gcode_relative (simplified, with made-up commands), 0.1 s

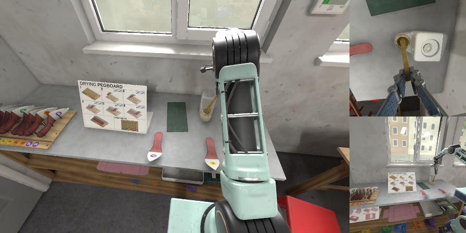R 671 -48 224, 4 -20 -98, 98 19 0, 13. Base. Head 6 49. Camera -2 143 761, 66 7 -75, 10 -99 0

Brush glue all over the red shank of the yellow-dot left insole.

G91 G1 X0.0 Y0.4 Z4.0 A-0.6 B-0.1 C0.0 S9.0
